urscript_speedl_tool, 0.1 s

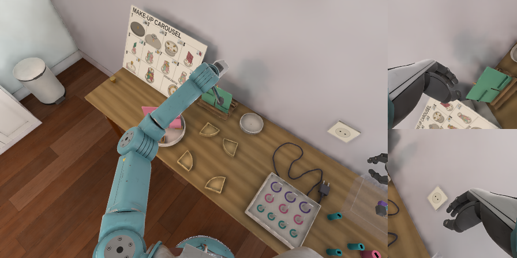R 616 712 240, 7 87 50, 12 -50 86, 18, tips 15 30 124, 24 63 126, 6 63 126. L 80 650 575, -16 91 38, -64 20 -74, 17, tips 15 -31 124, 24 -63 125, 7 -63 125. Base. Camera 923, 1 88 47, 100 -1 0

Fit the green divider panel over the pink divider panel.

speedl(in_tool([0.000, 0.000, 0.000, 0.00, 0.00, 0.00]), a=5) # right
rq_move(207) # right
set_thumb([0.000, 0.000, 0.000]) # right
set_index([0.000, 0.000, 0.000]) # right
set_middle([0.000, 0.000, 0.000]) # right
speedl(in_tool([0.138, -0.092, 0.153, -0.32, -0.26, 0.08]), a=5) # left
rq_move(209) # left
set_thumb([0.000, 0.000, 0.000]) # left
set_index([0.000, 0.000, 0.000]) # left
set_middle([0.000, 0.000, 0.000]) # left
set_base([0.000, 0.000, 0.00])
